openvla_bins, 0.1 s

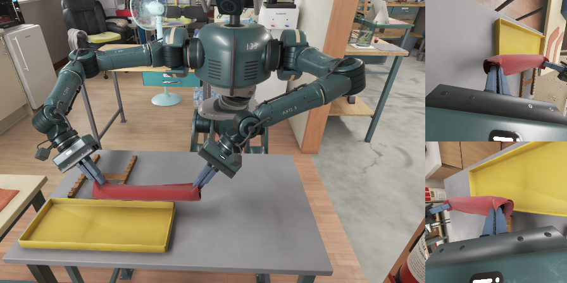R -312 109 734, 58 80 14, -81 56 16, 2. L -38 117 725, -61 77 19, -80 -60 -10, 2. Base. Camera 595, 0 -84 -55

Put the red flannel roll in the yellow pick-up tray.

110 133 122 122 127 130 0 110 132 122 122 128 126 0 128 128 128
